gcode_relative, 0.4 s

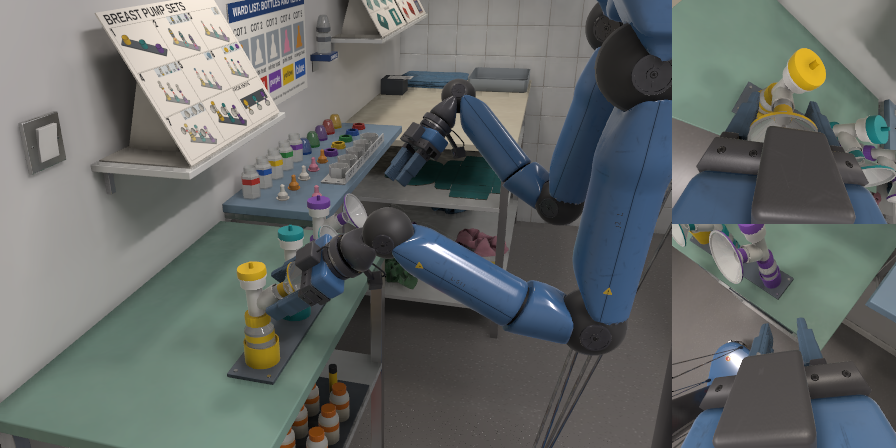R 490 -251 1007, 50 50 -71, 71 -71 0, 36. L 577 237 960, 82 -3 -58, 23 -91 36, 67. Base. Camera 189 1126 1485, 28 -88 -39, -95 -30 -2

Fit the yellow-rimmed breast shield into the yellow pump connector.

T2 G91 G1 X0.2 Y-0.4 Z0.0 A-0.4 B0.0 C0.4 S83.6
